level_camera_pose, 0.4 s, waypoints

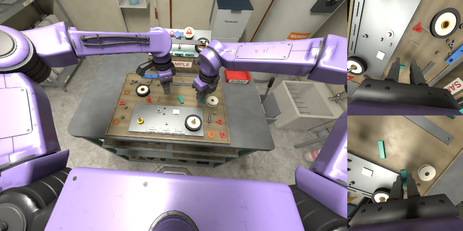R 127 461 352, 1 100 0, 84 -1 54, 15. L -36 441 387, 4 100 -3, -27 4 96, 28. Base. Head 4 61. Camera 544, 0 88 48, 100 0 0
R532615338501600500584499554015 L491610347504600497473504596028 B500500500 E500500

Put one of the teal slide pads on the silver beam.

R509613318500600500536500593000 L470615372508600498445506583028
